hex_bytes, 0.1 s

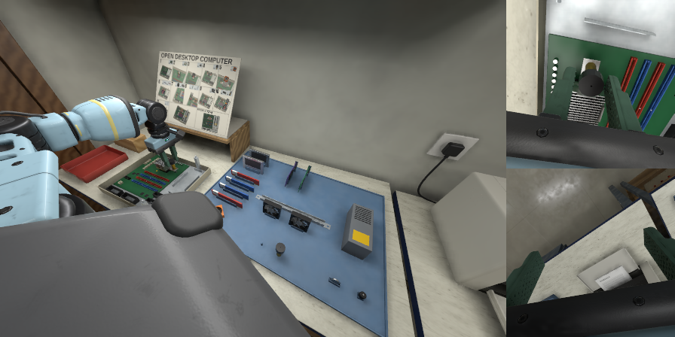R 402 110 -229, 0 100 0, -66 0 75, 110. L -337 435 543, 0 100 -1, -45 -1 -89, 33. Base. Head 49 41. Camera 510, 0 66 75, 100 0 0

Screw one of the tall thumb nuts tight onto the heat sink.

8008008008008008000008008008007FE7FD7E6B37800800800800800
